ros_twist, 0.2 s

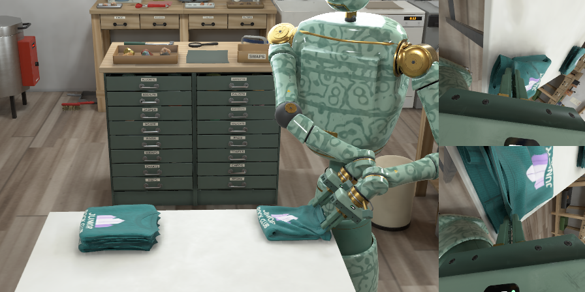R 305 43 820, 39 -55 -74, 42 -61 67, 4. L 420 128 819, 38 -54 -75, 43 -61 66, 4. Base. Camera 2039 790 1803, -77 -51 -38, -55 83 1

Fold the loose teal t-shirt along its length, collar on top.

right_twist: {linear: {x: 0.008, y: -0.009, z: -0.001}, angular: {x: 0.00, y: 0.00, z: 0.00}}
right_gripper: {position: 0.001}
left_twist: {linear: {x: 0.010, y: -0.014, z: -0.001}, angular: {x: -0.03, y: -0.03, z: 0.00}}
left_gripper: {position: 0.002}
cmd_vel: {linear: {x: 0.000, y: 0.000}, angular: {z: 0.00}}
